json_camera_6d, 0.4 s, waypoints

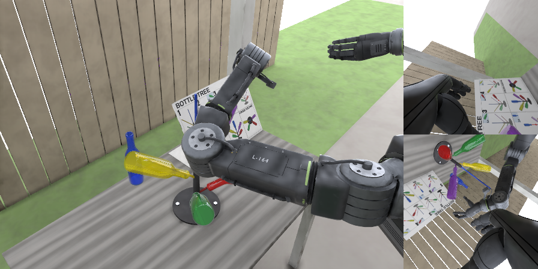R 406 -241 890, -30 -38 88, -91 40 -14, 81, tips 13 -11 103, 18 89 104, 3 90 105, -10 90 102, -24 88 86. L 136 -167 1025, -29 50 82, -43 70 -57, 81, tips 13 11 103, 17 -88 105, 3 -90 105, -10 -90 102, -24 -88 85. Base. Camera 876, 1 -80 -60
{"right": {"position": [0.406, -0.241, 0.890], "rotation": [0.298, 0.837, 0.460, -0.907, 0.398, -0.137], "gripper": 0.081, "thumb": [0.013, -0.011, 0.103], "index": [0.018, 0.089, 0.104], "middle": [0.003, 0.090, 0.105], "ring": [-0.010, 0.090, 0.102], "little": [-0.024, 0.088, 0.086]}, "left": {"position": [0.136, -0.167, 1.025], "rotation": [0.857, 0.516, -0.015, -0.430, 0.697, -0.573], "gripper": 0.081, "thumb": [0.013, 0.011, 0.103], "index": [0.017, -0.088, 0.105], "middle": [0.003, -0.090, 0.105], "ring": [-0.010, -0.090, 0.102], "little": [-0.024, -0.088, 0.085]}, "base": [0.000, 0.000, 0.000]}

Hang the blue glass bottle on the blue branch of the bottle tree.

{"right": {"position": [0.407, -0.241, 0.890], "rotation": [0.298, 0.837, 0.459, -0.907, 0.398, -0.138], "gripper": 0.081, "thumb": [0.013, -0.011, 0.103], "index": [0.017, 0.089, 0.104], "middle": [0.003, 0.090, 0.105], "ring": [-0.010, 0.090, 0.102], "little": [-0.024, 0.088, 0.086]}, "left": {"position": [0.109, -0.209, 1.004], "rotation": [0.987, 0.074, -0.140, -0.140, 0.822, -0.552], "gripper": 0.080, "thumb": [0.013, 0.011, 0.103], "index": [0.017, -0.089, 0.104], "middle": [0.003, -0.089, 0.105], "ring": [-0.010, -0.090, 0.102], "little": [-0.023, -0.088, 0.085]}, "base": [0.000, 0.001, 0.000]}
